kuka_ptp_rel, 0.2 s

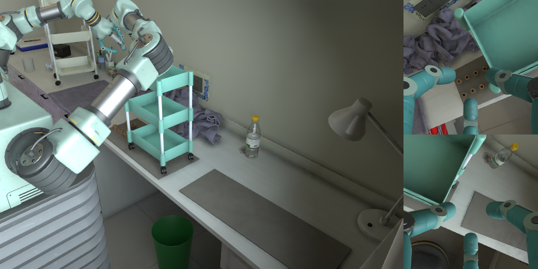R joints 121 1 -92 74 -128 107 -49, 594 59 1286, 57 -3 -82, -5 -100 0, 40, tips 0 -28 146, 24 14 147, -24 14 147. L joints 130 55 -108 91 -113 85 -82, 612 366 1285, 62 -3 -78, -5 -100 0, 40, tips 0 28 146, 24 -14 146, -24 -14 146. Torso joints 424. Base. Camera -152 -881 1699, 62 60 -51, 71 -71 2

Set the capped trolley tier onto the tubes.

END
